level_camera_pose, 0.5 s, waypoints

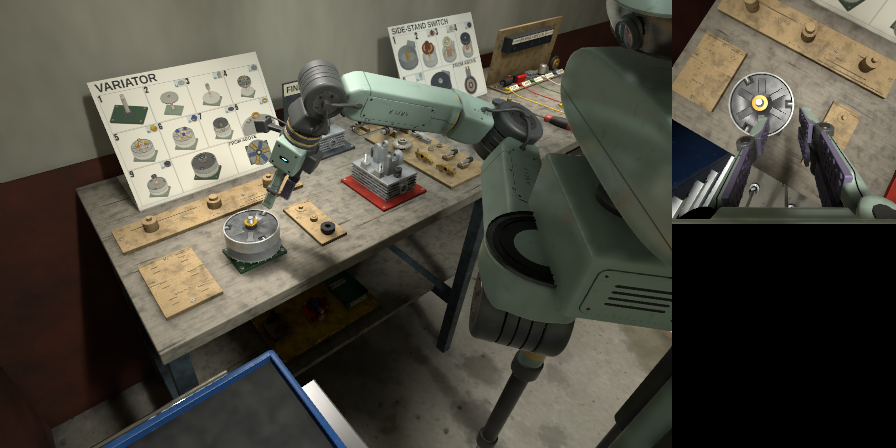R -109 470 694, -37 91 16, 40 0 92, 36. Base. Camera 1449, 1 62 79, 100 -2 0
R473617424463591516540500592036 B500500500

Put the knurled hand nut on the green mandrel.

R495622432462592503508500600058
